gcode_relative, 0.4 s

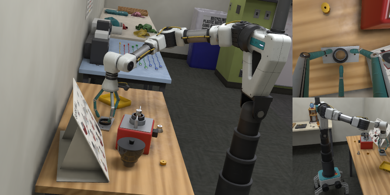R 625 -280 43, 0 0 -100, 78 62 0, 70, tips 0 -42 199, 36 20 199, -36 21 199. Base. Camera 923 1397 772, -26 -91 -33, -96 23 14

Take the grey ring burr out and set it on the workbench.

G91 G1 X-27.6 Y55.5 Z85.2 A0.1 B-0.3 C-19.9 S72.5
